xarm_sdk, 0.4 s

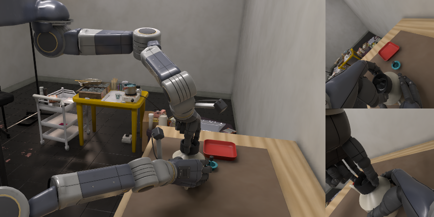R 554 96 924, -6 91 -42, 100 7 1, 94, tips 15 -7 124, 21 103 125, 4 100 127, -13 97 123, -28 99 105. L 553 102 982, 0 0 -100, -18 -98 0, 49, tips 15 -17 124, 25 -80 125, 6 -81 125, -10 -40 60, -21 -40 54. Base. Camera 579 -669 1388, -14 92 -36, 99 16 5
right.set_servo_cartesian([554.3, 96.5, 923.8, 178.9, -65.2, 94.8])
right.set_gripper_position(832)
right.move_thumb(14.7, -7.2, 124.3)
right.move_index(21.2, 103.2, 125.0)
right.move_middle(4.1, 100.4, 126.7)
right.move_ring(-12.8, 97.4, 122.7)
right.move_little(-27.7, 99.4, 104.9)
left.set_servo_cartesian([553.2, 102.5, 982.5, -179.9, 0.2, -10.2])
left.set_gripper_position(435)
left.move_thumb(15.2, -16.6, 124.4)
left.move_index(25.0, -80.5, 125.4)
left.move_middle(6.4, -81.0, 125.2)
left.move_ring(-9.6, -40.2, 59.8)
left.move_little(-20.9, -39.6, 54.0)
base.move(0.0, 0.0, 0.0)

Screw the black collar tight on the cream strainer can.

right.set_servo_cartesian([554.1, 96.8, 922.5, 179.9, -65.2, 93.9])
right.set_gripper_position(699)
right.move_thumb(15.9, 32.8, 125.4)
right.move_index(20.4, 80.1, 129.0)
right.move_middle(4.1, 87.7, 126.7)
right.move_ring(-12.3, 90.0, 123.6)
right.move_little(-27.6, 99.6, 104.8)
left.set_servo_cartesian([552.6, 103.0, 981.8, -180.0, 0.2, -61.2])
left.set_gripper_position(305)
left.move_thumb(16.7, -38.1, 120.0)
left.move_index(22.7, -67.8, 123.5)
left.move_middle(6.3, -66.7, 122.4)
left.move_ring(-9.6, -41.3, 57.1)
left.move_little(-20.9, -40.1, 52.0)
base.move(-0.1, 0.0, 0.0)
